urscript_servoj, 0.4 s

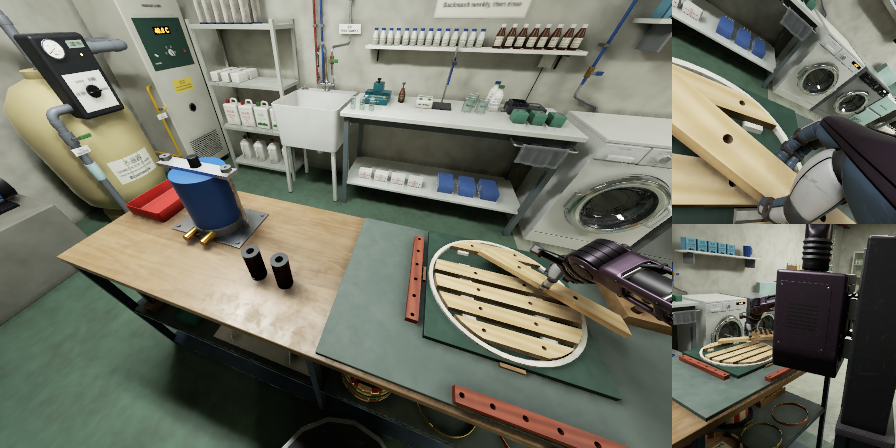R joints 81 75 -98 85 52 -55 71, 505 -495 87, 0 0 -100, 72 -69 0, 35, tips 13 15 104, 20 63 105, 6 63 105, -8 35 47, -18 35 42. Torso joints 636. Base. Head 6 43. Camera 133 5 583, 73 8 -68, 10 -99 0
servoj([1.4074, 1.3052, -1.7164, 1.4853, 0.9078, -0.9612, 1.2440])
rq_move(143)
set_thumb([0.013, 0.015, 0.104])
set_index([0.020, 0.063, 0.105])
set_middle([0.006, 0.063, 0.105])
set_ring([-0.008, 0.035, 0.047])
set_little([-0.018, 0.035, 0.042])
set_torso([0.636])
set_base([0.000, 0.000, 0.0000])
set_head([0.1013, 0.7472])

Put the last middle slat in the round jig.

servoj([1.4094, 1.1912, -1.7092, 1.3754, 1.0510, -0.7975, 0.8921])
rq_move(190)
set_thumb([0.014, 0.031, 0.101])
set_index([0.019, 0.056, 0.104])
set_middle([0.005, 0.056, 0.103])
set_ring([-0.009, 0.036, 0.046])
set_torso([0.639])
set_base([0.000, 0.000, 0.0003])
